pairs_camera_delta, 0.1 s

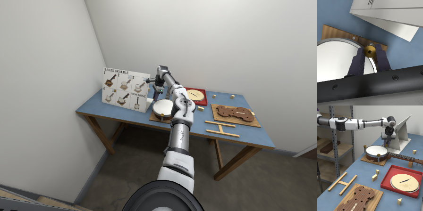R -28 -57 836, -24 79 57, -31 -62 72, 23. Base. Camera 605, 0 -75 -66

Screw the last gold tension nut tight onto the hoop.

position x=+0 y=+0 z=+0 rotation rx=+0.3 ry=+0.3 rz=+0.0 grip=-23 | base forward=+0 left=+0 turn_left=+0.0
